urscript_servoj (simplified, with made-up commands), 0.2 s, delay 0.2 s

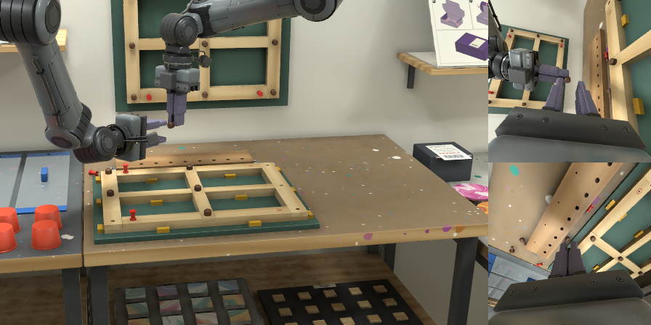R joints 3 15 -39 89 -64 -70 -18, 279 -63 129, -4 7 -100, -87 -50 0, 6. L joints -16 17 -37 64 -27 41 74, 227 2 124, 50 -86 -11, -6 9 -99, 26. Torso joints 787. Base. Camera -1243 595 608, 83 -46 -33, -48 -88 2
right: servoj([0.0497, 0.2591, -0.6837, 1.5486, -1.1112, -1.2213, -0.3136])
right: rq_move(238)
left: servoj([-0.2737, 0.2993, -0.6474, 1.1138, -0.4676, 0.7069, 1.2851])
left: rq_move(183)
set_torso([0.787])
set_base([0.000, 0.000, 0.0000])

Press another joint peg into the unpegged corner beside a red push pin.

right: servoj([0.0503, 0.2588, -0.6825, 1.5472, -1.1125, -1.2207, -0.3140])
right: rq_move(255)
left: servoj([-0.2144, 0.2637, -0.6629, 1.0520, -0.4746, 0.7264, 1.2853])
